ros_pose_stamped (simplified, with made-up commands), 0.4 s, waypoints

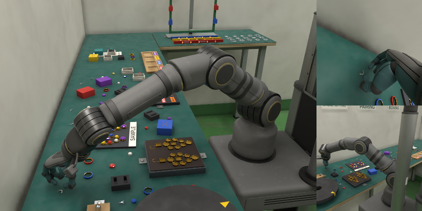R 629 153 12, 0 0 -100, 86 -50 0, 10, tips 14 24 91, 15 55 92, 5 37 62. Base. Camera 471 728 504, -13 -89 -45, -99 14 0
pose: {position: {x: 0.6286, y: 0.1530, z: 0.0115}, orientation: {x: -0.867, y: -0.499, z: 0.001, w: 0.001}}
gripper: {position: 0.0097}
thumb: {thumb_x: 0.0145, thumb_y: 0.0237, thumb_z: 0.0907}
index: {index_x: 0.0148, index_y: 0.0553, index_z: 0.0916}
middle: {middle_x: 0.0054, middle_y: 0.0367, middle_z: 0.0622}
base: {forward: 0.0000, left: 0.0000, turn_left: 0.000}

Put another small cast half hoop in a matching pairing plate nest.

pose: {position: {x: 0.6331, y: 0.1580, z: 0.0035}, orientation: {x: -0.864, y: -0.503, z: 0.001, w: 0.000}}
thumb: {thumb_x: 0.0145, thumb_y: 0.0237, thumb_z: 0.0909}
index: {index_x: 0.0148, index_y: 0.0554, index_z: 0.0917}
middle: {middle_x: 0.0054, middle_y: 0.0367, middle_z: 0.0624}
